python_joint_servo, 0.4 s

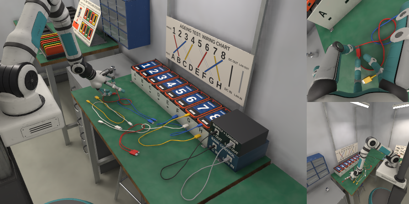R joints -47 46 119 -118 31 -22, 515 318 49, 64 2 -77, -77 -4 -64, 32, tips 0 -24 147, 113 -36 129, 14 19 147, -14 19 146, -112 -37 129. Torso joints 737. Base. Camera 38 -933 861, 42 71 -57, 85 -52 -1
arm.servo_j([-0.813, 0.801, 2.069, -2.058, 0.533, -0.382])
arm.gripper.move(0.032)
arm.move_thumb(0.000, -0.024, 0.147)
arm.move_index(0.113, -0.036, 0.129)
arm.move_middle(0.014, 0.019, 0.147)
arm.move_ring(-0.014, 0.019, 0.146)
arm.move_little(-0.112, -0.037, 0.129)
torso.move(0.737)
base.move(0.000, 0.000, 0.000)

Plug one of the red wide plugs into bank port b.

arm.servo_j([-0.858, 0.846, 1.975, -1.741, 0.577, -0.509])
arm.move_index(0.112, -0.037, 0.130)
arm.move_middle(0.014, 0.019, 0.146)
arm.move_ring(-0.014, 0.020, 0.146)
